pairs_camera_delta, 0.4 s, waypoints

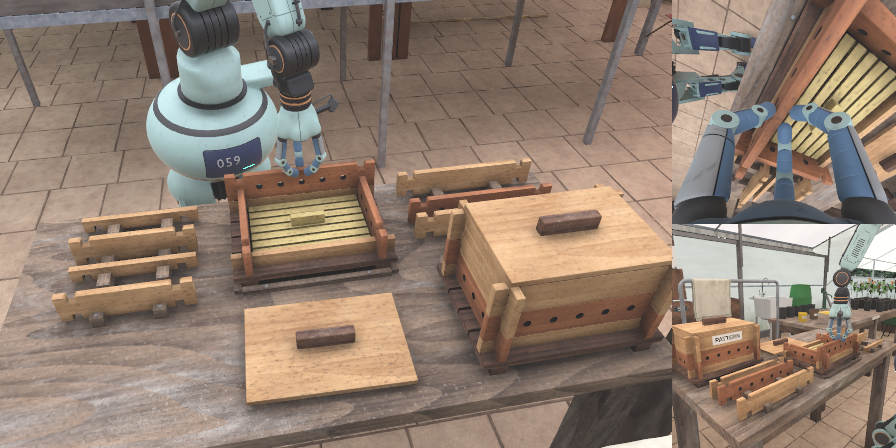R -74 -118 1148, 2 75 66, 17 65 -74, 18, tips 0 -20 147, 13 9 146, -14 9 145. Base. Camera 775, -1 -77 -64

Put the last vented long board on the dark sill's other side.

position x=+60 y=-31 z=-26 rotation rx=+0.4 ry=-0.4 rz=+0.3 grip=+42 thumb thumb_x=+0 thumb_y=-18 thumb_z=-1 index index_x=+20 index_y=+10 index_z=+0 middle middle_x=-19 middle_y=+10 middle_z=+1 | base forward=+0 left=+0 turn_left=+0.0
